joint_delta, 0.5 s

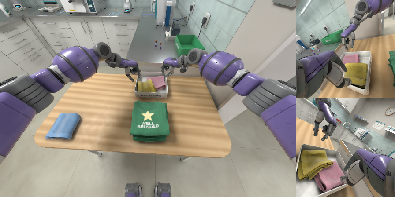R joints 92 33 -71 65 90 -39 -26, 681 -109 913, 17 17 -97, 69 69 24, 10, tips 15 29 124, 15 65 126, 7 43 74, -10 40 66. L joints 94 32 -70 67 99 -53 -27, 625 75 924, -7 -21 -97, -61 78 -12, 14, tips 15 -26 124, 15 -67 126, 6 -43 74, -10 -40 66. Torso joints 436. Base. Head 0 52. Camera 160 0 1312, 62 0 -78, 0 -100 0

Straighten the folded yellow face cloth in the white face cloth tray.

R500500500501500500501501t500500500i500500500m500500499r500500499 L557330457318490366523507t500504500i500495500m500500499r500500501 B500500500
